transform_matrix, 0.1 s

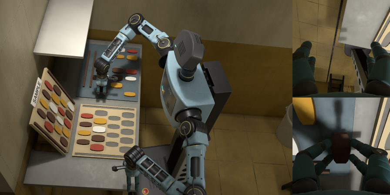R 385 -339 63, 0 0 -100, 22 98 0, 33, tips 19 -25 131, 19 24 131, -19 24 131, -19 -25 131. L 322 271 171, 0 0 -100, 0 -100 0, 112, tips 19 66 131, 19 -66 131, -19 -66 131, -19 66 131. Base. Camera 524 830 1628, -20 -55 -81, -97 20 11
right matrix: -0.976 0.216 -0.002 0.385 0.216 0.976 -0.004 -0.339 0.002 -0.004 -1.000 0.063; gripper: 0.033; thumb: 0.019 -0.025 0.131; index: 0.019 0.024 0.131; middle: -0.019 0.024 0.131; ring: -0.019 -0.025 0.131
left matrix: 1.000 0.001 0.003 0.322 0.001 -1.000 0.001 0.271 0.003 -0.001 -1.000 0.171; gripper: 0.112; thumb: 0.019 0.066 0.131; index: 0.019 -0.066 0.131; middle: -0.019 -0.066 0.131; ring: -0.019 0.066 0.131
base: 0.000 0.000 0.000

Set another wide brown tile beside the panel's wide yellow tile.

right matrix: -0.976 0.217 0.003 0.395 0.217 0.976 0.003 -0.276 -0.002 0.004 -1.000 0.063; gripper: 0.018; thumb: 0.019 -0.020 0.130; index: 0.019 0.016 0.128; middle: -0.019 0.015 0.128; ring: -0.019 -0.017 0.129
left matrix: 1.000 0.001 0.003 0.322 0.001 -1.000 0.000 0.271 0.003 0.000 -1.000 0.171
